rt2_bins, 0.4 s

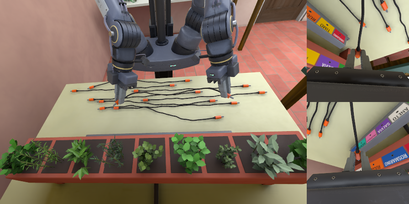R 544 -168 197, 29 -30 -91, 72 70 0, 14. L 529 223 183, 30 29 -91, -70 71 0, 14. Base. Camera 868 2 583, -61 -9 -78, -1 99 -10

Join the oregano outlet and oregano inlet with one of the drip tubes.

0 136 194 137 128 129 179 255 121 118 124 128 129 77 255 128 128 128
